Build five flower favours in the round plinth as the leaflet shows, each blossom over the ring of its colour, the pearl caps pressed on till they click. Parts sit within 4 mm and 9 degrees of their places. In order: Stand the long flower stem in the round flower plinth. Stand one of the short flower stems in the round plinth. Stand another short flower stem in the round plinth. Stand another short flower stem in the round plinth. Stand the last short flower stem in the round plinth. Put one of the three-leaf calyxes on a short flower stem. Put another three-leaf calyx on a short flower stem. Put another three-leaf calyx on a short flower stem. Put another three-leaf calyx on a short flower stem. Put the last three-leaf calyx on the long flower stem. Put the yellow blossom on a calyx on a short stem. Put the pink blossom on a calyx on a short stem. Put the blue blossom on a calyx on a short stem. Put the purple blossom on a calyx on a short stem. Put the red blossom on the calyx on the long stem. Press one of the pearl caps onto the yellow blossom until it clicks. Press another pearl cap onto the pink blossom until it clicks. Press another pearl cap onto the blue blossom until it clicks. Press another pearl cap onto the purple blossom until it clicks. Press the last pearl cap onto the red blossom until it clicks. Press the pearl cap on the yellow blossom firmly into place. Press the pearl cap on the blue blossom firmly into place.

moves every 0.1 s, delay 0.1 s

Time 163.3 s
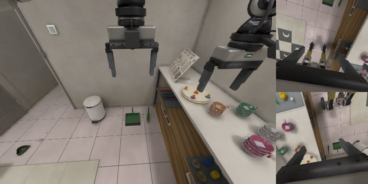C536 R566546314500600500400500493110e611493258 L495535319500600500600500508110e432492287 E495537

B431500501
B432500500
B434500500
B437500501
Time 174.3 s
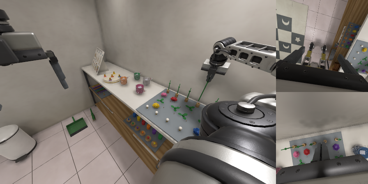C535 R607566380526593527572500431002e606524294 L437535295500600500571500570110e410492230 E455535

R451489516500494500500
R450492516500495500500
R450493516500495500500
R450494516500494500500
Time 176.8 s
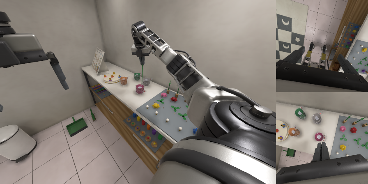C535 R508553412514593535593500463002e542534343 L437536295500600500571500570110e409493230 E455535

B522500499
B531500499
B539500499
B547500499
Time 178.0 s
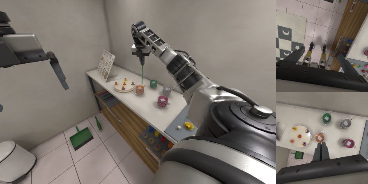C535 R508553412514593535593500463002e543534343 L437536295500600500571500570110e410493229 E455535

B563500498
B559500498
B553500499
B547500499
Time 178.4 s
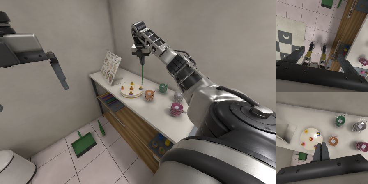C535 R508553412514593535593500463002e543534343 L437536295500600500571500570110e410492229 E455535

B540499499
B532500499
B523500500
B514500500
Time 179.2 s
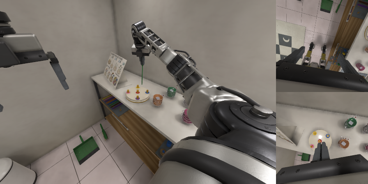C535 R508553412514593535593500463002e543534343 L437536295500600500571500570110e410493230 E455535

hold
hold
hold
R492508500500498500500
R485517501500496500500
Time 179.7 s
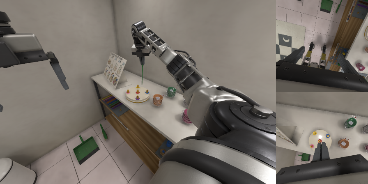C535 R508554412514593535593500463002e542535343 L437536295500600500571500570110e410493230 E455535

R485521501500496500500
R490521501500497500500
R495517500500498500500
R498512500
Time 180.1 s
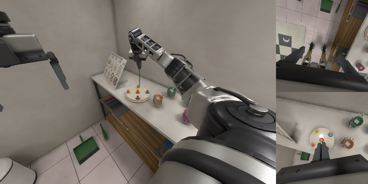C535 R502563412512593536595500468002e541538343 L437536295500600500571500570110e410493230 E455535

R500507500
R500504500
R500503500
hold
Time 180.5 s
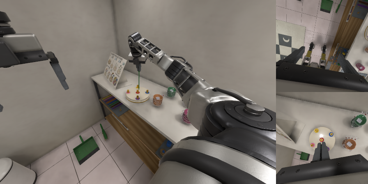C535 R502565412512593536595500469002e542540343 L437536295500600500571500570110e410493230 E455535

R500501500
hold
hold
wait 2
R497500507
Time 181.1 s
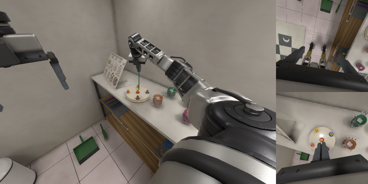C535 R502566412512593536595500469002e542540343 L437536295500600500571500570110e410493230 E455535

R495502514
R494505515
R495507512
R497507506
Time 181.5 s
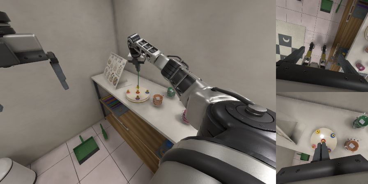C535 R500567417512593535595500469002e535538343 L437536295500600500571500570110e410493229 E455535

R499505502
R500505500
R500505500
R500505500
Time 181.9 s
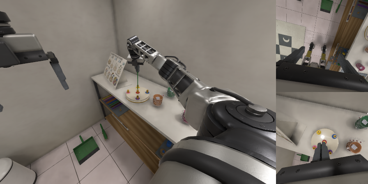C535 R500570418512593536595500469002e535539343 L437536295500600500571500570110e410493230 E455535

R500505500
R500507500
R500511500
R500513500
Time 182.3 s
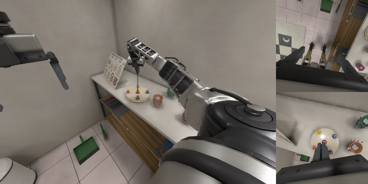C535 R500573418512593536595500469002e536541343 L437536295500600500571500570110e410493230 E455535

R500512500
R500507500
hold
hold
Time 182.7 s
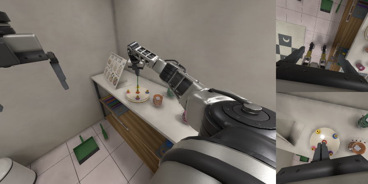C535 R500577418512593536595500469002e536542343 L437536295500600500571500570110e410493230 E455535

hold
R500500500500500500528
hold
hold
hold
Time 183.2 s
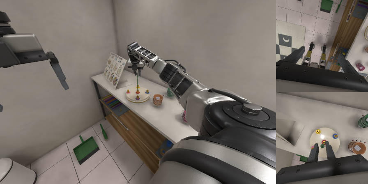C535 R500577418512593536595500469030e536542343 L437536295500600500571500570110e410493230 E455535

R500494500
R501484500
R507475497500502500500
R517470492500505500500
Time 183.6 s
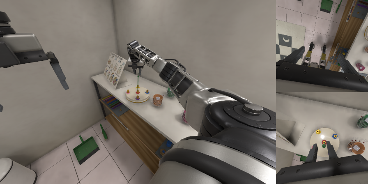C535 R500572418512593536595500468030e537540343 L437536295500600500571500570110e410493229 E455535

R530475486500509500500
R541487480500513500500
R548498477499516500500
R550502476499516500500
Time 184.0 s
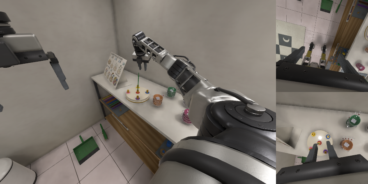C535 R515564411517593534589500454030e552540342 L437536295500600500571500570110e410493230 E455535

R550504476499516500500
R550505476499516500500
R550505475499516500500
R550505475500516500500
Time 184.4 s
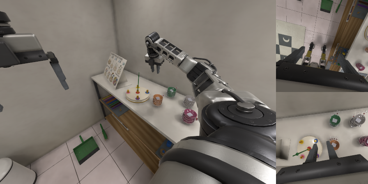C535 R537565401525593528575500434030e572539334 L437536295500600500571500570110e410493230 E455535

R549505475500516500500
R549505476499516500500
R549505476499516500500
R549505476499516500500
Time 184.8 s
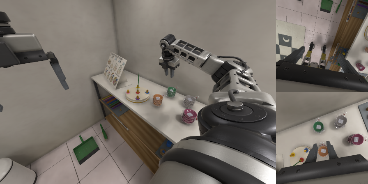C535 R558567390531593522557501418030e588532322 L437536295500600500571500570110e410493230 E455535

R549505475499516500500
R548505475500515500500
R548504476500515500500e520484468
R548504476499516500500e516489471
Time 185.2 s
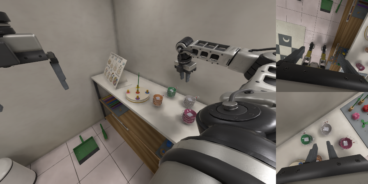C535 R580570378535593514536500407030e599523308 L437536295500600500571500570110e410493230 E455535

R548505476499516500500e514490471
R548504475500516500500
R548504475500515500500
R548504476500515500500
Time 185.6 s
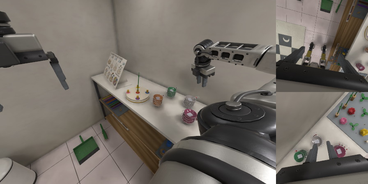C535 R601572367537593505512500401030e604518295 L437536295500600500571500570110e410493230 E455535

R548504476500516500500
R547505476500516500500e506499481
R546505477500515500500e505502484
R545506477500514500500e504502487
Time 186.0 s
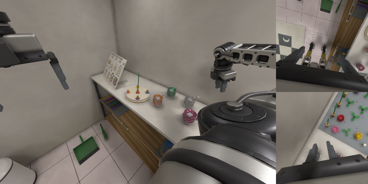C535 R622574357537593496488500401030e607517286 L437536295500600500571500570110e410493230 E455535

R542508478499514499500
R539511480500513499500
R531514484500510500500
R520517490500506500500
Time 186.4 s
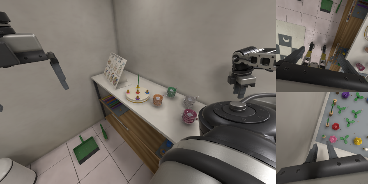C535 R640578347535593488468500405030e608518283 L437536295500600500571500570110e410493230 E455535

R510517495500503499500
R504513498
R500508500
R499506501500500500500
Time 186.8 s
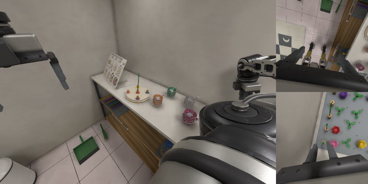C535 R644585345535593487464500407030e608520284 L437536295500600500571500570110e410493230 E455535

R500504500
R500502500
R500501500
hold
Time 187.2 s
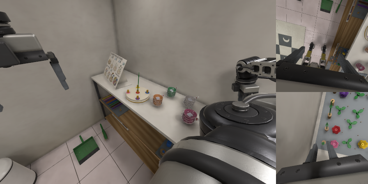C535 R644586345535593486464500407030e608520284 L437536295500600500571500570110e410493230 E455535

hold
hold
R501507500500503500500
R502514499500505500500
R502517499500504500500e501510504
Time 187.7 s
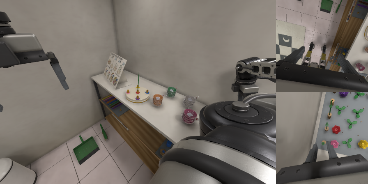C535 R645588345535593485461500408030e608521286 L437536295500600500571500570110e410493230 E455535

R501518499500502500500
R500517499
R500514500
R500509500
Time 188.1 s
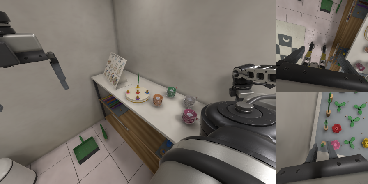C535 R645596345534593484459500409030e608524287 L437536295500600500571500570110e410493230 E455535

R500504500
hold
R500501500
R500500500500501500470
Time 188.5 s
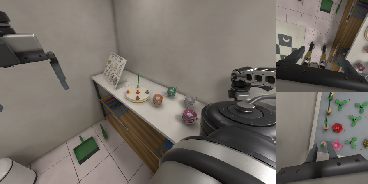C535 R645598345534593484459500409030e608525287 L437536295500600500571500570110e410493230 E455535

R500500500
hold
hold
R500498500
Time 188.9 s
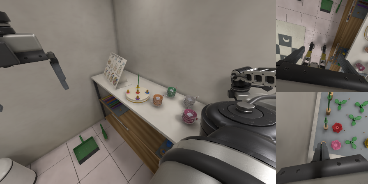C535 R645598345534593484458500409002e608525287 L437536295500600500571500570110e410493230 E455535

R500489500
R500478500
R495466501500499500500
R487459503500497500500e499486492
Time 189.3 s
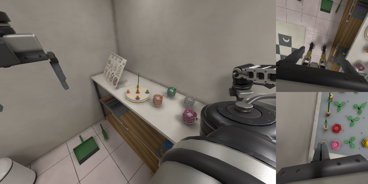C535 R645591345534593484458500409002e608521285 L437536295500600500571500570110e410493230 E455535

R473464506500494501500e499488492
R460473509500492501500e499491496
R453480511499491500500e498492500
R451483511499490500500e498495504
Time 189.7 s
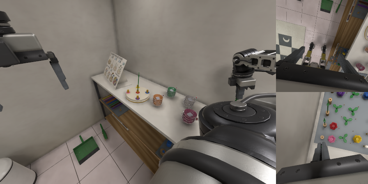C535 R631576348535593488467500406003e607516283 L437536295500600500571500570110e410492230 E455535

R451485511500490500500
R454487511500491501500
R464490509500493501500
R476493506500495500500
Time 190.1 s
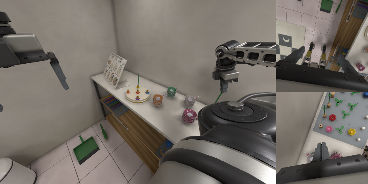C535 R611570353537593493481500402003e606515287 L437536295500600500571500570110e410493230 E455535

R489497502
R497500500
hold
hold
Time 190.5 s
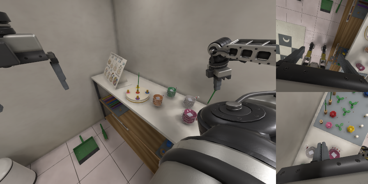C535 R606568354537593494484500401003e606515288 L437536295500600500571500570110e410493230 E455535

hold
B505500500
B513500500
B523500500
B533500500
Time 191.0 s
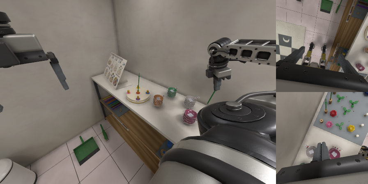C535 R606569354537593494484500401003e604515289 L437536295500600500571500570110e408493231 E455535

B542500500
B549500500
B554500500
B559500501
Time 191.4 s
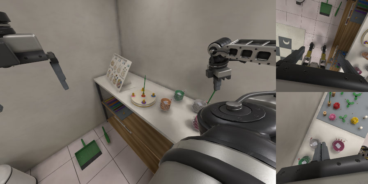C535 R606569354537593494484500401003e603515290 L437536295500600500571500570110e407493232 E455535

B564500501
B566500500
B567500500
B567500500
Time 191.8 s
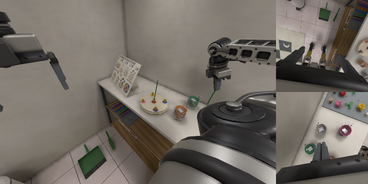C535 R606569354537593494484500401003e603515290 L437536295500600500571500570110e407493232 E455535

B565500500
B562500500
B557500500
B551500500
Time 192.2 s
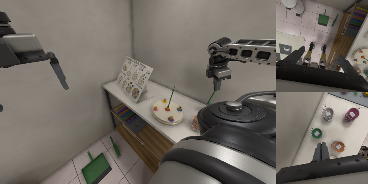C535 R606569354537593494484500401003e604515290 L437536295500600500571500570110e408493232 E455535

B544500501
B537500501
B529500500
B519500500
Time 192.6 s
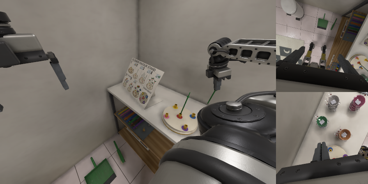C535 R606569354537593494484500401003e605515288 L437536295500600500571500570110e409493230 E455535

B509500500
R501499499
hold
hold
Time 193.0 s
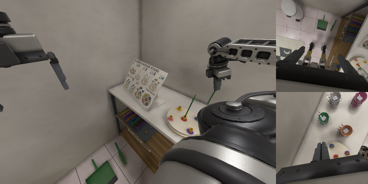C535 R606568354537593494484500401003e606515288 L437536295500600500571500570110e410493230 E455535

hold
R498500500
R490501502500498500500
R479501505500496500500
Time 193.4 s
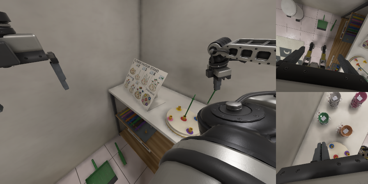C535 R605568354537593494484500401003e606515288 L437536295500600500571500570110e410493230 E455535

R467502507500493500500
R458503509500492500500
R454505509500491500500
R455507509499491500500
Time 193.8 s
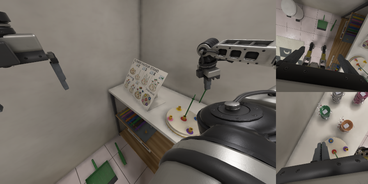C535 R590569357538593498495500400003e603516296 L437536295500600500571500570110e410493230 E455535

R458509509499492501500e491513526
R462512508500493501500e491515524
R473515506501495500500
R485517503500497500500
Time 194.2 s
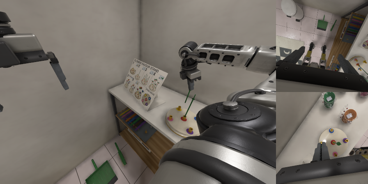C535 R572574361537593502507500400003e599522307 L437536295500600500571500570110e410492229 E455535

R494515501
R498511500
R500507500
R500505500
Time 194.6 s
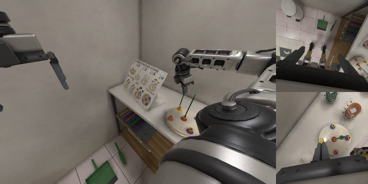C535 R570580362537593503508500400003e599522308 L437536295500600500571500570110e410493230 E455535

R500503500
hold
hold
R500500500
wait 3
R504501505
